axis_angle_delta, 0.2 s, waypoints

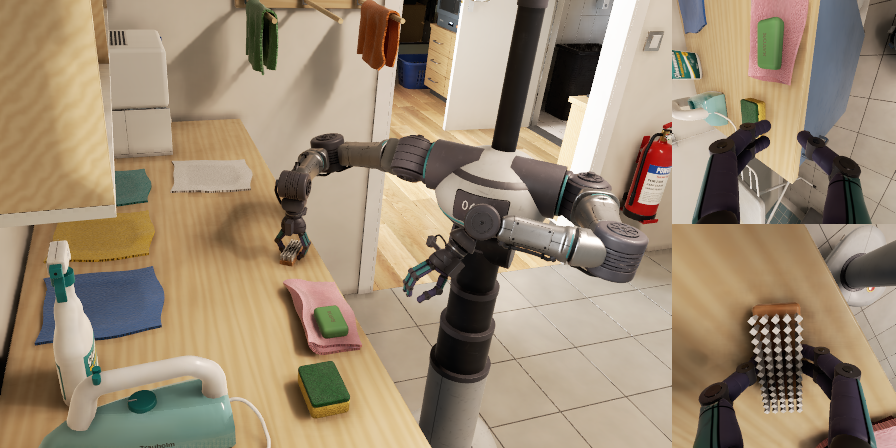R 199 -387 12, 0 0 -100, -21 98 0, 27, tips 0 -22 96, 8 17 96, -8 16 97. L 375 -37 130, 41 -46 -79, -53 58 -61, 21, tips 0 17 96, 8 -16 97, -8 -16 97. Camera 1260 206 740, -80 -37 -47, -45 89 6

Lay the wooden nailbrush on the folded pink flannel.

right position: 0.0 0.0 0.0; gripper: 1.2; thumb: 0.0 1.7 -0.6; index: 0.0 -1.2 -0.4; middle: 0.0 -1.3 -0.4
left gripper: 2.1; thumb: 0.0 0.0 0.0; index: 0.0 0.0 0.0; middle: 0.0 0.0 0.0
